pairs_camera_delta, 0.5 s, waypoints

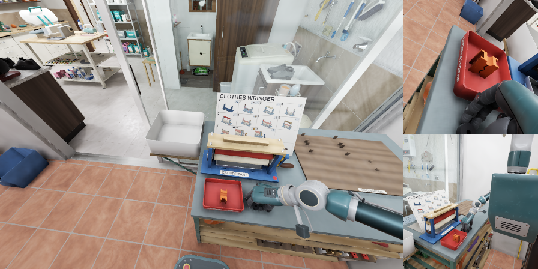R 217 287 565, -1 69 72, -92 -29 27, 21, tips 15 27 125, 24 63 125, 6 63 125, -10 40 66, -21 39 60. Base. Camera 624, 0 -69 -72

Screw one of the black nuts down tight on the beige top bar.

position x=+0 y=-12 z=-12 grip=-18 thumb thumb_x=+2 thumb_y=+14 thumb_z=-4 index index_x=-1 index_y=-5 index_z=-2 middle middle_x=+0 middle_y=-6 middle_z=-2 ring ring_x=+0 ring_y=+0 ring_z=-5 little little_x=+1 little_y=+1 little_z=-5 | base forward=+0 left=+0 turn_left=+0.0
